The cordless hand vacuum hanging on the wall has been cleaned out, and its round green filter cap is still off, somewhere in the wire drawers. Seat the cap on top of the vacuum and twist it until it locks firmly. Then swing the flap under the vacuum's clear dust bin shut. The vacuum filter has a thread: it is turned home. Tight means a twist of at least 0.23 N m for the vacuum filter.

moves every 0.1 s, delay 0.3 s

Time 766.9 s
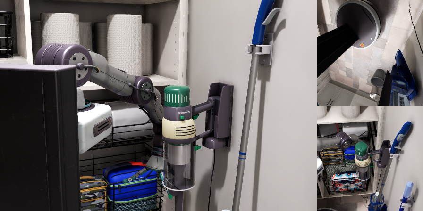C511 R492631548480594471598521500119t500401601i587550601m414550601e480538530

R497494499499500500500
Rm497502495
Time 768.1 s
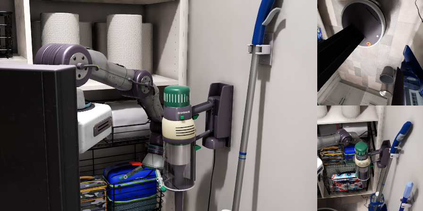C511 R488630546480593469598520495119t500401601i587550601m412551599e479533532

R473498479503494499500
R480499482502495499500
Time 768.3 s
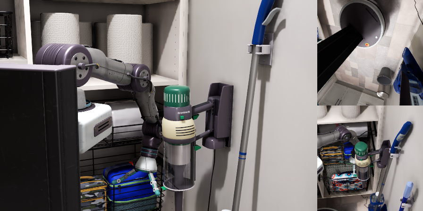C511 R482631544483594471598518500119t500401602i587550601m412551599e477528535

R488499487
R495499493501499500500
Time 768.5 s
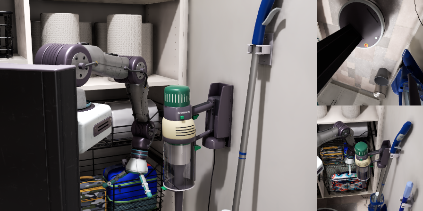C511 R473631539487595473599516507119t500401602i587550601m413550600e473522538

hold
hold
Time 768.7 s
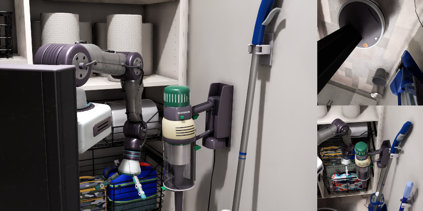C511 R470631536488596474598515509119t500401602i587550601m413550600e472521539

hold
hold
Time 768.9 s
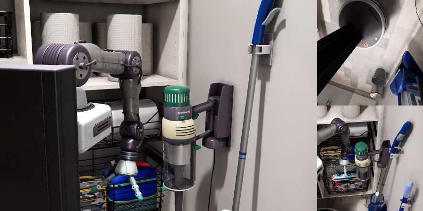C511 R468631535488596474598515510119t500401602i587550601m413550600e471520539

hold
hold
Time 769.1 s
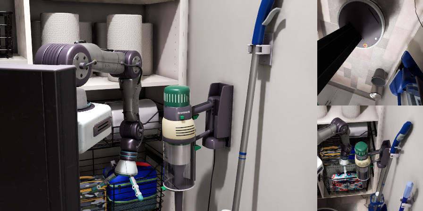C511 R469631535488596474598515510119t500401602i587550600m413550600e471520539

hold
hold
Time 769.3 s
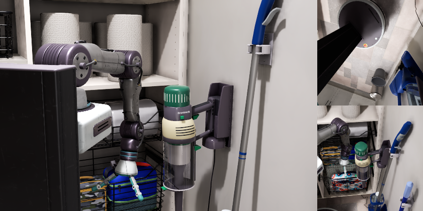C511 R469631535488596474598515510119t500401602i587550600m413550600e471520539

hold
hold
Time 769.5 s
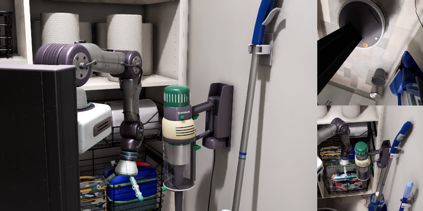C511 R469631535488596474598515510119t500401602i587550600m413550600e471520539

hold
hold
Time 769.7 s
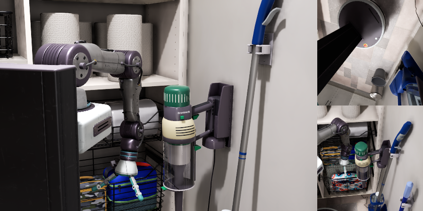C511 R469631535488596474598515510119t500401602i587550600m413550600e471520539

hold
hold
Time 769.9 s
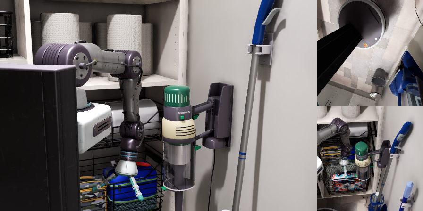C511 R469631535488596474598515510119t500401602i587550600m413550600e471520539

done
